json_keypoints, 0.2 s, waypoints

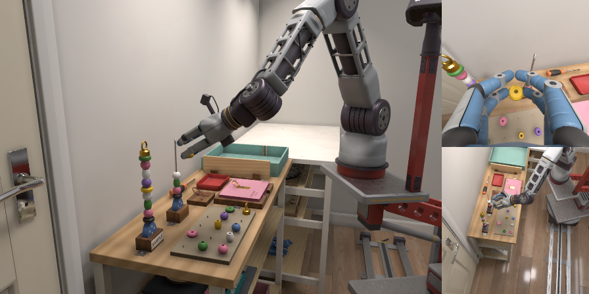R 902 205 1019, 71 -44 -55, -54 -84 -1, 1, tips 18 -9 145, 18 7 144, -18 21 147, -18 -19 147. Base. Camera 899 1130 1243, -9 -97 -24, -100 10 -1
{"arm": {"points": [817.1, 257.9, 1084.7, 908.0, 213.3, 1019.4, 896.9, 195.8, 1019.2], "thumb": [18.4, -9.3, 144.6], "index": [18.4, 7.4, 143.6], "middle": [-18.4, 20.6, 146.9], "ring": [-18.4, -19.3, 146.9]}, "base": [0.0, 0.0, 0.000]}

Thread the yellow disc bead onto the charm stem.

{"arm": {"points": [820.3, 221.1, 1123.7, 912.9, 180.2, 1058.4, 902.8, 162.8, 1058.2], "thumb": [18.4, -9.1, 144.5], "index": [18.4, 6.7, 143.8], "middle": [-18.4, 9.3, 143.8], "ring": [-18.4, -8.6, 143.5]}, "base": [0.1, 0.1, 0.000]}
